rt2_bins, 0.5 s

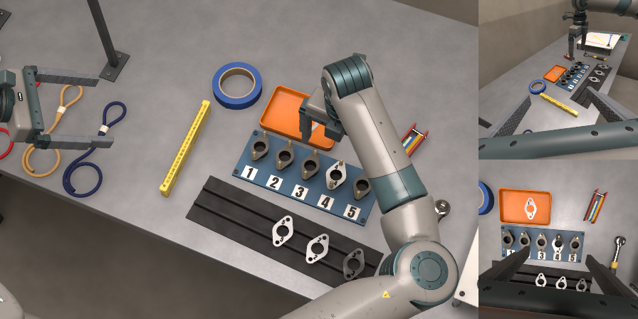R 660 -358 147, 2 0 -100, -20 -98 0, 128. L 550 76 282, 45 -71 -54, -84 -55 2, 128. Camera -60 -455 1507, 42 18 -89, 30 -95 -5

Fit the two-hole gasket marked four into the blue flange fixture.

1 128 128 128 128 128 128 0 128 128 128 128 128 128 0
